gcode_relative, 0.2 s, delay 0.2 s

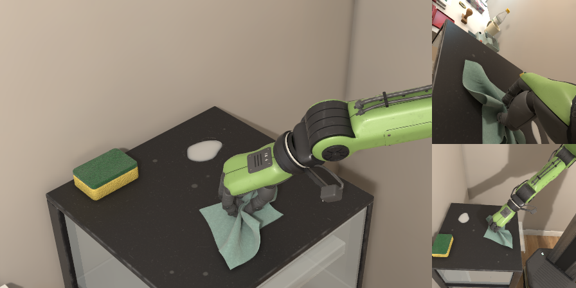R 412 -347 15, 11 -33 -94, 99 10 8, 0, tips 16 39 123, 21 56 124, 4 50 125, -12 51 122. Camera 404 523 768, 5 -81 -58, -100 -4 -2

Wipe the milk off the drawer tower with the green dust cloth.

G91 G1 X0.2 Y-0.2 Z0.0 A0.0 B-0.6 C0.4 S0.0
